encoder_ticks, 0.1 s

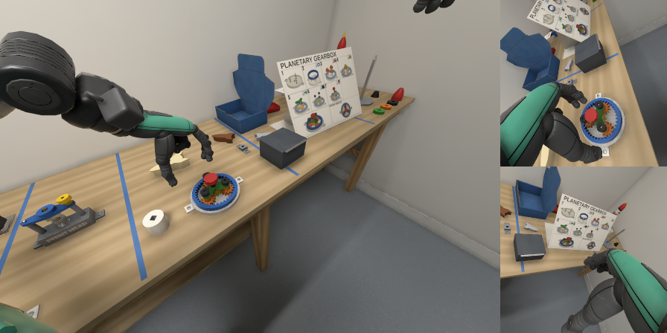R joints 137 41 -72 91 -90 100 -137, 520 -141 388, 0 1 -100, 99 16 1, 96, tips 15 -12 123, 21 106 124, 4 106 125, -13 107 122, -28 104 102. L joints 152 87 -112 139 90 -73 35, 424 224 163, 0 0 -100, -94 34 0, 75, tips 15 -2 125, 24 -91 125, 6 -92 126, -10 -40 66, -22 -39 59. Torso joints 141. Base. Camera 205 24 384, 72 23 -66, 25 -97 -7
3607,2520,1230,3088,1025,3191,485,96,15,-12,123,21,106,124,4,106,125,-13,107,122,-28,104,102,3776,3042,773,3628,3068,1214,2442,75,15,-2,125,24,-91,125,6,-92,126,-10,-40,66,-22,-39,59,141,0,0,2048

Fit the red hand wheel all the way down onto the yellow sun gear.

done
